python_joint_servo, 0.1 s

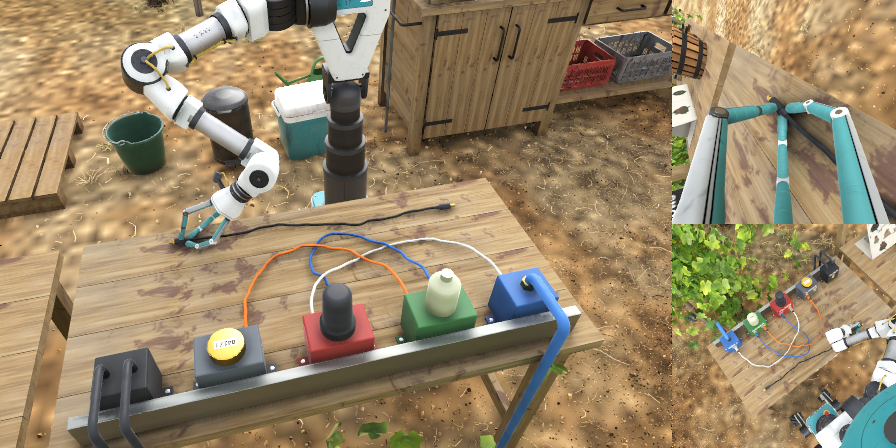R joints 80 67 -124 120 43 -102 -17, 396 -536 770, -5 -74 -67, 6 66 -74, 13, tips 0 -19 199, 12 3 197, -9 2 198. Torso joints 333. Base. Camera 1381 -362 1705, -70 16 -69, 24 97 -1
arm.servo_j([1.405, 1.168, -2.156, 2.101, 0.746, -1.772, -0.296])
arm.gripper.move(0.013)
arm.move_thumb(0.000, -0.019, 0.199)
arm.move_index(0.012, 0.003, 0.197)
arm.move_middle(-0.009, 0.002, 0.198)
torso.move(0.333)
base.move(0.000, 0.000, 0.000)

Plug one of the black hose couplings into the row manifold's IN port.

arm.servo_j([1.404, 1.171, -2.157, 2.099, 0.746, -1.765, -0.299])
arm.gripper.move(0.000)
arm.move_thumb(0.000, -0.012, 0.197)
arm.move_index(0.003, 0.002, 0.196)
arm.move_middle(0.000, 0.000, 0.196)
